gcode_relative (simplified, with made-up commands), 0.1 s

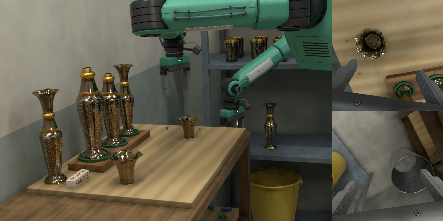R 561 -127 746, 0 0 -100, 0 100 0, 110. L 518 256 1022, 0 1 -100, -1 100 1, 103. Base. Camera -692 1599 1394, 67 -71 -24, -74 -67 -6

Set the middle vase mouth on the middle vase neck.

T2 G91 G1 X-4.2 Y-11.3 Z-17.6 A-0.3 B0.1 C-0.6 S102.7
